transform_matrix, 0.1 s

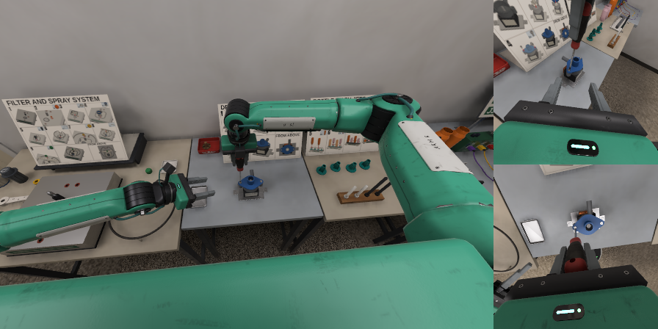R 535 -19 1102, 1 0 -100, 1 -100 0, 33. L 461 103 1071, 38 -78 -50, -89 -45 2, 55. Base. Head -5 53. Camera 130 -5 1622, 60 -6 -80, -9 -100 0
right matrix: 1.000 0.013 0.009 0.535 0.013 -1.000 0.005 -0.019 0.009 -0.004 -1.000 1.102; gripper: 0.033
left matrix: 0.235 -0.894 0.381 0.461 -0.438 -0.447 -0.780 0.103 0.868 0.016 -0.497 1.071; gripper: 0.055
base: 0.000 0.000 0.000
head: -0.094 0.920

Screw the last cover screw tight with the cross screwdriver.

right matrix: 0.885 0.465 0.005 0.536 0.465 -0.885 0.007 -0.021 0.008 -0.004 -1.000 1.103; gripper: 0.000
left matrix: 0.235 -0.894 0.381 0.461 -0.439 -0.447 -0.780 0.103 0.867 0.016 -0.497 1.070
head: -0.097 0.918
